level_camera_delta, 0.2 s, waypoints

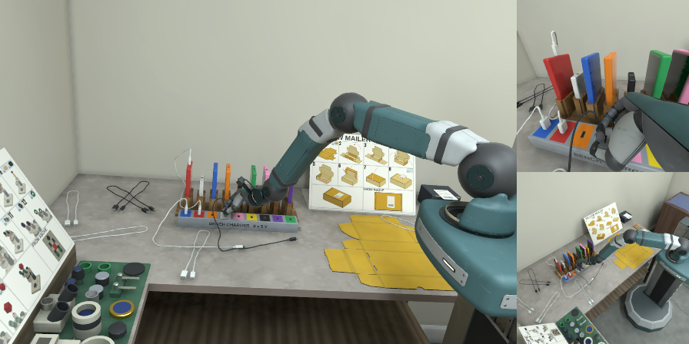R -53 656 1289, -69 72 -1, 2 4 100, 4, tips 19 33 107, 19 59 109, 7 45 63. Base. Camera 707, 4 37 93, 100 -10 0

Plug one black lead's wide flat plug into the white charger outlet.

R501503500500500500496t503526481i505474479m500500500 B500500500
